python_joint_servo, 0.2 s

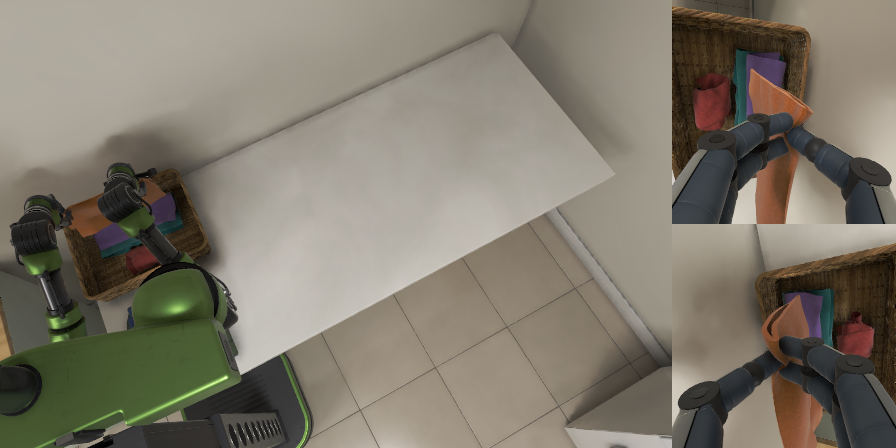R joints -17 12 122 -17 -74 -166, 605 -111 357, 37 -1 -93, -93 3 -37, 0, tips 0 -10 144, 12 4 146, -12 3 145. L joints -18 13 121 -18 -74 -165, 605 104 356, 37 1 -93, 93 3 37, 0, tips 0 11 144, 12 -1 145, -12 -2 146. Torso joints 744. Base. Camera -182 -415 1560, 34 -12 -93, -41 -91 -3
right.servo_j([-0.295, 0.218, 2.122, -0.301, -1.294, -2.899])
right.gripper.move(0.000)
right.move_thumb(0.000, -0.010, 0.144)
right.move_index(0.012, 0.004, 0.146)
right.move_middle(-0.012, 0.003, 0.145)
left.servo_j([-0.319, 0.222, 2.113, -0.320, -1.292, -2.879])
left.gripper.move(0.000)
left.move_thumb(0.000, 0.011, 0.144)
left.move_index(0.012, -0.001, 0.145)
left.move_middle(-0.012, -0.002, 0.146)
torso.move(0.744)
base.move(0.000, 0.000, 0.000)

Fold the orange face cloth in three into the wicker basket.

right.servo_j([-0.294, 0.217, 2.125, -0.300, -1.293, -2.899])
right.move_thumb(0.000, 0.018, 0.126)
right.move_index(0.012, -0.018, 0.133)
right.move_middle(-0.012, -0.019, 0.132)
left.servo_j([-0.320, 0.221, 2.115, -0.322, -1.293, -2.879])
left.move_thumb(0.000, -0.017, 0.127)
left.move_index(0.012, 0.020, 0.132)
left.move_middle(-0.012, 0.021, 0.132)
base.move(0.002, 0.016, 0.000)
